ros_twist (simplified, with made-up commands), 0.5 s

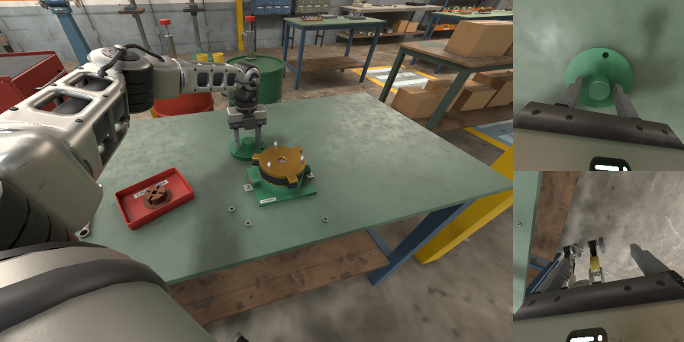R 341 -215 1067, 0 0 -100, 0 -100 0, 110. L 553 382 879, 0 0 -100, 75 -66 0, 55. Base. Head 34 43. Camera 109 46 1272, 61 41 -68, 56 -83 0

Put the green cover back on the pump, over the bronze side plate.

right_twist: {linear: {x: 0.000, y: 0.000, z: 0.000}, angular: {x: 0.00, y: 0.00, z: 0.00}}
right_gripper: {position: 0.110}
left_twist: {linear: {x: 0.001, y: 0.000, z: 0.002}, angular: {x: 0.00, y: 0.00, z: 0.00}}
left_gripper: {position: 0.025}
cmd_vel: {linear: {x: 0.000, y: 0.000}, angular: {z: 0.000}}
head: {pan: 0.00, tilt: 0.00}
